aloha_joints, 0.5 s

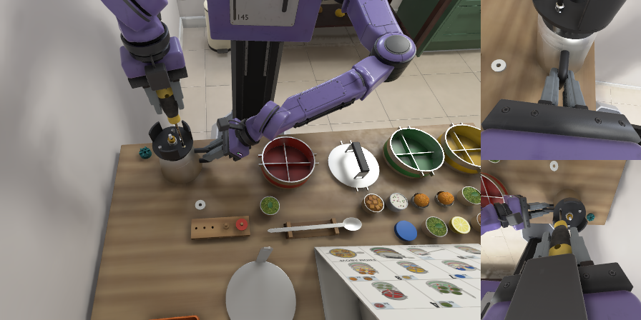R joints 156 -8 -1 79 35 -91 8, 548 -199 287, 1 1 -100, 32 -95 0, 33. L joints 82 18 84 83 99 40 -44, 526 -142 61, 7 -76 -64, -100 -9 0, 14. Torso joints 701. Base. Camera 896 -50 674, -50 -1 -87, -3 100 1
[1.432, 0.307, 1.461, 1.444, 1.727, 0.706, -0.776, 0.15, 2.717, -0.138, -0.018, 1.384, 0.612, -1.584, 0.146, 0.35, 0.701, 0.000, 0.000, 0.000]

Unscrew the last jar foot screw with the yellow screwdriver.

[1.431, 0.307, 1.462, 1.442, 1.727, 0.705, -0.778, 0.00, 2.687, 0.051, 0.189, 1.375, 0.344, -1.588, -0.684, 0.00, 0.701, 0.000, 0.000, 0.000]
